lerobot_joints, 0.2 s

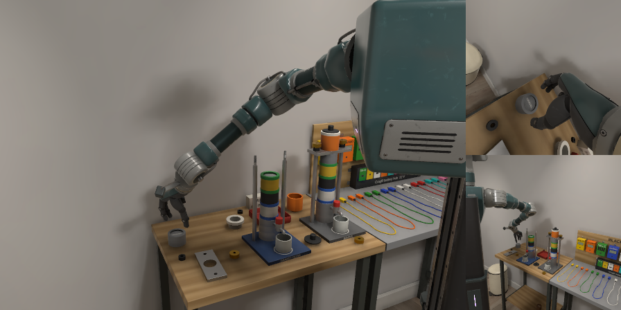R joints 65 50 -105 79 -149 55 -92, 573 -351 86, -10 -16 -98, 89 -47 -1, 71, tips 15 3 125, 24 90 126, 6 90 125, -10 40 66, -21 39 59. Torso joints 857. Base. Camera 169 578 595, 22 -93 -29, -97 -23 -1
{"j1.pos": 65.4, "j2.pos": 50.2, "j3.pos": -105.4, "j4.pos": 79.4, "j5.pos": -148.5, "j6.pos": 54.8, "j7.pos": -92.2, "grip.pos": 74, "thumb_x.pos": 15.1, "thumb_y.pos": 3.4, "thumb_z.pos": 124.5, "index_x.pos": 24.2, "index_y.pos": 89.8, "index_z.pos": 125.5, "middle_x.pos": 6.4, "middle_y.pos": 89.7, "middle_z.pos": 125.2, "ring_x.pos": -9.6, "ring_y.pos": 40.4, "ring_z.pos": 65.8, "little_x.pos": -21.0, "little_y.pos": 38.9, "little_z.pos": 59.4, "t1.pos": 857.4, "forward.pos": 0.0, "left.pos": 0.0, "turn_left.pos": 0.0}

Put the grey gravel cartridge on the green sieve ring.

{"j1.pos": 63.6, "j2.pos": 48.4, "j3.pos": -105.4, "j4.pos": 76.4, "j5.pos": -150.1, "j6.pos": 52.6, "j7.pos": -91.2, "grip.pos": 75, "thumb_x.pos": 15.2, "thumb_y.pos": 3.4, "thumb_z.pos": 124.5, "index_x.pos": 24.2, "index_y.pos": 90.0, "index_z.pos": 125.5, "middle_x.pos": 6.3, "middle_y.pos": 90.3, "middle_z.pos": 125.2, "ring_x.pos": -9.6, "ring_y.pos": 40.4, "ring_z.pos": 65.5, "little_x.pos": -20.9, "little_y.pos": 39.7, "little_z.pos": 58.6, "t1.pos": 857.4, "forward.pos": -0.1, "left.pos": 0.0, "turn_left.pos": 0.0}
